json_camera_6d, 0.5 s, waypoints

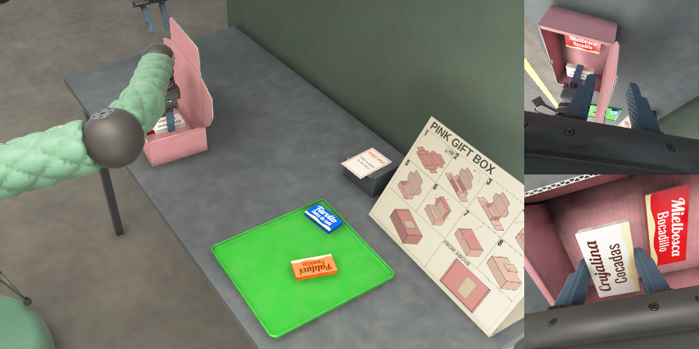R -279 -155 1691, 0 75 66, -45 -59 67, 54. L -317 -453 1767, 24 94 24, 89 -31 35, 40. Base. Camera 1077, -1 -75 -66
{"right": {"position": [-0.279, -0.155, 1.691], "rotation": [-0.895, 0.297, -0.332, -0.446, -0.589, 0.674], "gripper": 0.054}, "left": {"position": [-0.317, -0.453, 1.767], "rotation": [-0.398, -0.126, 0.909, 0.886, -0.310, 0.345], "gripper": 0.040}, "base": [0.000, 0.000, 0.000]}

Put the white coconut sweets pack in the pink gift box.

{"right": {"position": [-0.279, -0.114, 1.726], "rotation": [-0.895, 0.298, -0.332, -0.446, -0.589, 0.674], "gripper": 0.052}, "left": {"position": [-0.317, -0.453, 1.767], "rotation": [-0.398, -0.126, 0.909, 0.886, -0.310, 0.345], "gripper": 0.040}, "base": [0.000, 0.000, 0.000]}
